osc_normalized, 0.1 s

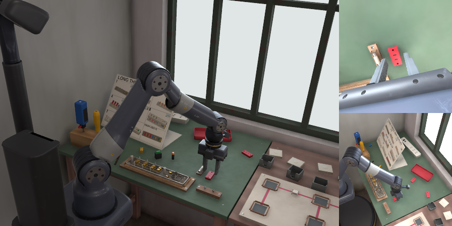R 453 -289 36, 0 0 -100, 1 -100 0, 41. Base. Camera -666 -685 882, 79 42 -45, 48 -87 3

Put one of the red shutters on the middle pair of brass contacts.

[-0.001, 0.001, -0.011, 0.000, 0.000, 0.000, 0.26, 0.000, 0.000, 0.000]
